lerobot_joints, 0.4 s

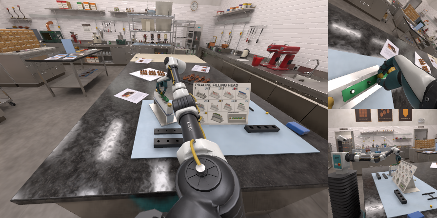R joints 66 60 45 53 -93 -42, 446 -703 193, 0 0 -100, 100 9 0, 13, tips 15 32 125, 24 59 125, 7 62 126, -10 43 56, -22 42 50. Torso joints 346. Base. Head -58 34. Camera 57 -82 563, 41 -70 -58, -85 -53 3
{"j1.pos": 66.3, "j2.pos": 60.3, "j3.pos": 45.5, "j4.pos": 52.9, "j5.pos": -92.6, "j6.pos": -41.8, "grip.pos": 14, "thumb_x.pos": 14.9, "thumb_y.pos": 32.2, "thumb_z.pos": 124.7, "index_x.pos": 24.2, "index_y.pos": 59.1, "index_z.pos": 125.4, "middle_x.pos": 6.9, "middle_y.pos": 61.5, "middle_z.pos": 126.3, "ring_x.pos": -10.0, "ring_y.pos": 43.0, "ring_z.pos": 55.8, "little_x.pos": -22.0, "little_y.pos": 41.8, "little_z.pos": 50.5, "t1.pos": 346.0, "forward.pos": 0.0, "left.pos": 0.0, "turn_left.pos": 0.0, "pan.pos": -58.2, "tilt.pos": 34.3}

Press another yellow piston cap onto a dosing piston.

{"j1.pos": 57.7, "j2.pos": 63.8, "j3.pos": 62.4, "j4.pos": 58.6, "j5.pos": -94.6, "j6.pos": -25.4, "grip.pos": 30, "thumb_x.pos": 14.8, "thumb_y.pos": 24.5, "thumb_z.pos": 124.7, "index_x.pos": 24.2, "index_y.pos": 68.1, "index_z.pos": 125.4, "middle_x.pos": 7.0, "middle_y.pos": 68.8, "middle_z.pos": 125.7, "ring_x.pos": -9.9, "ring_y.pos": 40.9, "ring_z.pos": 61.8, "little_x.pos": -21.2, "little_y.pos": 39.7, "little_z.pos": 55.5, "t1.pos": 346.0, "forward.pos": 0.0, "left.pos": 0.0, "turn_left.pos": 0.0, "pan.pos": -58.2, "tilt.pos": 34.3}
